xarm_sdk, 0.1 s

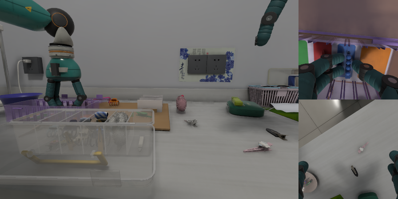R 438 -33 942, 0 0 -100, 0 100 0, 126, tips 0 -75 146, 12 74 147, -12 74 147. L 364 476 780, 1 0 -100, 55 -84 0, 11, tips 0 14 146, 12 -14 147, -12 -14 146. Base. Head 34 10. Camera 163 52 884, 81 56 -17, 56 -83 0
right.set_servo_cartesian([438.4, -32.6, 942.3, 180.0, 0.0, 179.9])
right.set_gripper_position(850)
right.move_thumb(0.0, -74.9, 145.6)
right.move_index(11.5, 73.6, 146.7)
right.move_middle(-11.5, 73.7, 146.7)
left.set_servo_cartesian([364.1, 475.8, 779.9, 179.8, -0.3, 33.1])
left.set_gripper_position(74)
left.move_thumb(0.0, 14.2, 145.8)
left.move_index(11.5, -14.1, 146.6)
left.move_middle(-11.5, -13.6, 146.3)
base.move(0.0, 0.0, 0.0)
head.move(34.3, 9.9)

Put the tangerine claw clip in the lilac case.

left.set_servo_cartesian([364.1, 475.8, 780.0, 179.8, -0.3, 33.1])
left.set_gripper_position(105)
left.move_thumb(0.0, 16.2, 145.9)
left.move_index(11.5, -15.5, 146.7)
left.move_middle(-11.5, -16.3, 146.4)
